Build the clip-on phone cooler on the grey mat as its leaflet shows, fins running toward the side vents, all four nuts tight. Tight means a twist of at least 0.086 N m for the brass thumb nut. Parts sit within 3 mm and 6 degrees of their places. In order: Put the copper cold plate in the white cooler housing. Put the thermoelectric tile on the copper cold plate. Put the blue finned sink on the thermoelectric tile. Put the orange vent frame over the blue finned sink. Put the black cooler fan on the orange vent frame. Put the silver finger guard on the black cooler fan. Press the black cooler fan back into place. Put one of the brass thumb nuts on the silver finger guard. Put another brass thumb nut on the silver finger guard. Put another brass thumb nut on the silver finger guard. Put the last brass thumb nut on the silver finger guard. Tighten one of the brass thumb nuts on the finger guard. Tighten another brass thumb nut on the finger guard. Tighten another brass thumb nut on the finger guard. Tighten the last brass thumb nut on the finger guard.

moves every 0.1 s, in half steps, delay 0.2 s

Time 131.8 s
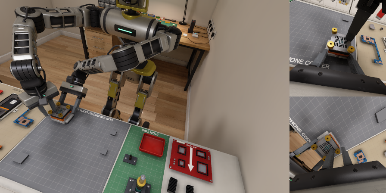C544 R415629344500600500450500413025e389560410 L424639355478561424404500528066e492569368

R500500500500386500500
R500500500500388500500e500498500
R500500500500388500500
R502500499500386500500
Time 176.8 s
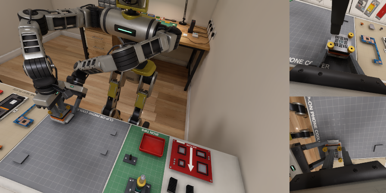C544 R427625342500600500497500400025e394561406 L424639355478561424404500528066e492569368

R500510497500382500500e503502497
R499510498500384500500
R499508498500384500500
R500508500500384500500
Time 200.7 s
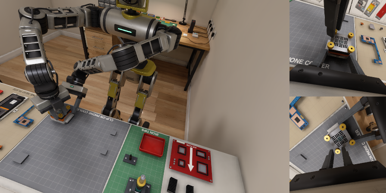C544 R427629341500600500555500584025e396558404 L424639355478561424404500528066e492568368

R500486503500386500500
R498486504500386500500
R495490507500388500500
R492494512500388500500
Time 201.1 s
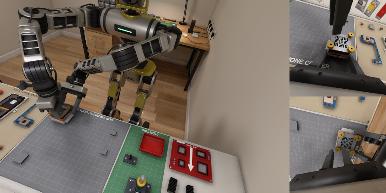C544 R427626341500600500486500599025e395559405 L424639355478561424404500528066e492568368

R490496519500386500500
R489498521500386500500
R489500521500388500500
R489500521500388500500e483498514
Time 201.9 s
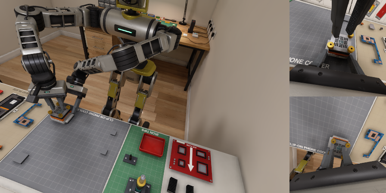C544 R423624348500600500406500466025e389559411 L424639355478561424404500528066e492568368

R487500522500388500500
R487500522500386500500
R490502516500386500500
R493506514500388500500
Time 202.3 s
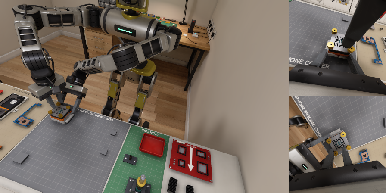C544 R420624353500600500461500408025e385560415 L424639355478561424404500528066e492568368

R494508511501388502500
R494508508501386502500e495498507
R498510504500386500500
R501510502500388500500
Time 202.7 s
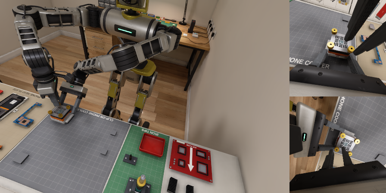C544 R419625356500600499532499405025e382561418 L424639355478561424404500528066e492568368

R500510500500388500500
R500510500500386500500
R499510498500386500500
R500508500501394502500
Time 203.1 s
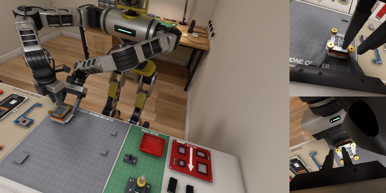C544 R418627356500600500592500460025e382562418 L424639355478561424404500528066e492568368

R500506500501434502500
R500502500500476500500
R500500500
hold
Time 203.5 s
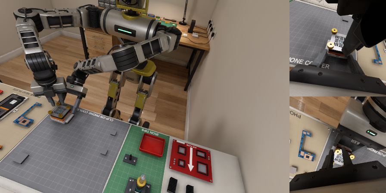C544 R418629356500600500592500539025e382564418 L424639355478561424404500528066e492568368

R500500500500502500483
R500500500500506500500
R500500500500516500500
R500500500500554500500e500494500
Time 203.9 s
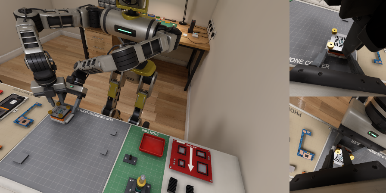C544 R418629356500600500592500540025e382564418 L424639355478561424404500528066e492568368

R500500500500592500500
R500500500500608500495
R500500500500612500500
R500500500500614500500e502494499
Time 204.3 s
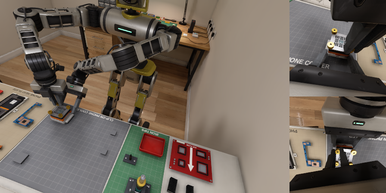C544 R418629356500600500600500493013e382563418 L424639355478561424404500528066e491568368

R500500500500614500500
R500500500500612500500
R500500500500612500500
R500500500500612500500
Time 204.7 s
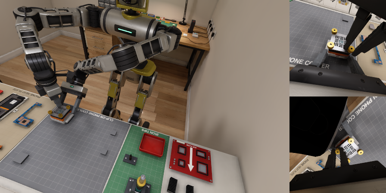C544 R418629356500600500562500422013e382563418 L424639355478561424404500528066e492568368

R500500500500614500500
R500500500500614500500e502492499
R500500500500612500500
R500500500500612500500
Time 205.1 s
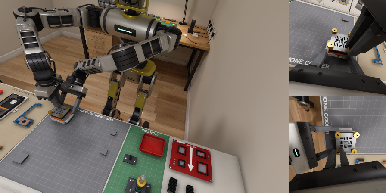C544 R418629356500600500484500401013e382563418 L424639355478561424404500528066e492568368

R500500500500614500500
R500500500500614500500
R500500500500612500500
R500500500500612500500e502492499
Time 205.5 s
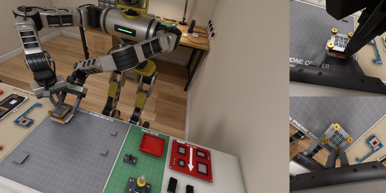C544 R418629356500600500416500445013e382562418 L424639355478561424404500528066e492568368

R500500500500614500500
R500500500500614500500
R500500500500612500500
R500500500500612500500
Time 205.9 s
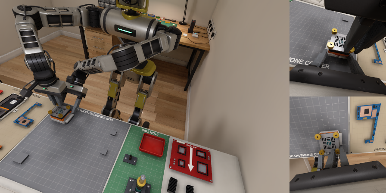C544 R418629356500600500403500525013e382561418 L424639355478561424404500528066e492568368

R500500500500614500500
R500500500500614500500
R500500500500612500500e502492499
R500500500500612500500
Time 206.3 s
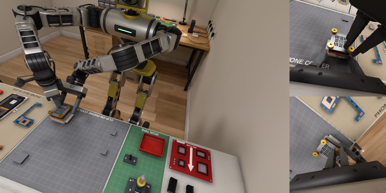C544 R418629356500600500453500588013e382561418 L424639355478561424404500528066e492568368

R500500500500612500500
R500500500500614500500
R500500500500606500500
R500500500500566500500
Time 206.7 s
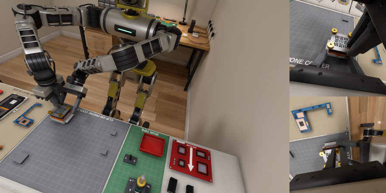C544 R418629356500600500523500597013e382560418 L424639355478561424404500528066e492568368

R500500500500524500500
hold
hold
R500500500500496500511
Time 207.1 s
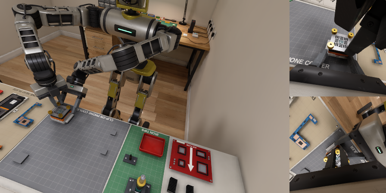C544 R418629356500600500567500574013e382560418 L424639355478561424404500528066e492568368

R500500500500482500500
R500500500500446500500
R500500500500408500500e502494499
R500500500500390500500
R500500500500386500500
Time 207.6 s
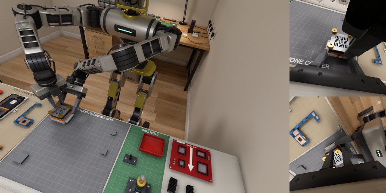C544 R418629356500600500553500585024e382560418 L424639355478561424404500528066e492568368

R500500500500386500500
R500500500500386500500
R500500500500386500500
R500500500500388500500
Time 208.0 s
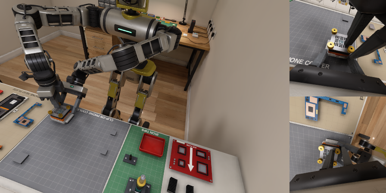C544 R418629356500600500484500599024e382560418 L424639355478561424404500528066e492568368

R500500500500388500500
R500500500500386500500
R500500500500386500500e500500500
R500500500500386500500
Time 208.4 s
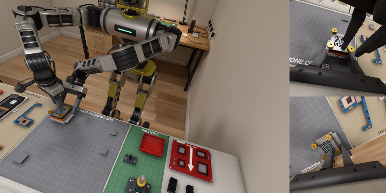C544 R418629356500600500416500555024e382562418 L424639355478561424404500528066e492568368

R500500500500386500500
R500500500500386500500
R500500500500386500500
R500500500500386500500e500500500
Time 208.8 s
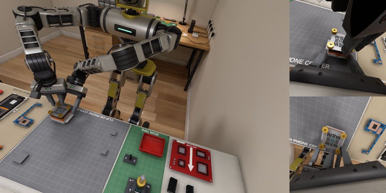C544 R418629356500600500407500464024e382562418 L424639355478561424404500528066e491568368

R500500500500386500500
R500500500500386500500
R500500500502386499500
R500500500502388499500
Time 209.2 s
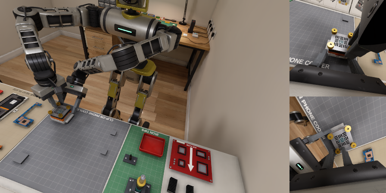C544 R418629356499600500464500407024e382563418 L424639355478561424404500528066e491568368

R500500500500388500500e502496499
R500500500500386500500
R502500499500386500500
R500500500500386500500
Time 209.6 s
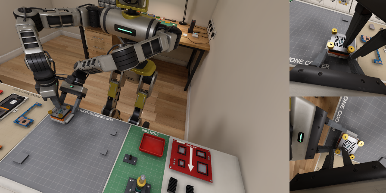C544 R418629357500600500545500411024e382563418 L424639355478561424404500528066e492568368

R500500500500386500500
R500500500500394500483
R500500500500438500500
R500500500500492500500
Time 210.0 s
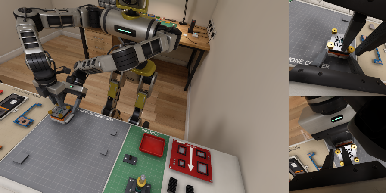C544 R418629356500600500597500474024e382564418 L424639355478561424404500528066e492568368

R500500500500550500500e502490499
R500500500500592500500
R500500500500610500500
R500500500500614500500
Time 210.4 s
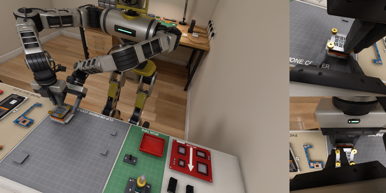C544 R418629356500600500599500486014e382563418 L424639355478561424404500528066e492568368

R500500500500614500500
R500500500500614500500
R500500500500614500500
R500500500500614500500
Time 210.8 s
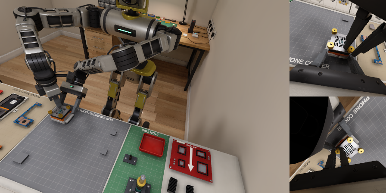C544 R418629356500600500557500418013e382563418 L424639355478561424404500528066e492568368

R500500500500614500500e500496500
R500500500500614500500
R500500500500614500500
R500500500500614500500e502494499
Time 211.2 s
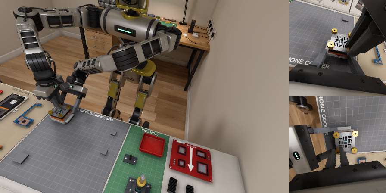C544 R418629356500600500487500401013e382563418 L424639355478561424404500528066e492568368

R500500500500614500500
R500500500500614500500
R500500500500614500500
R500500500500612500500
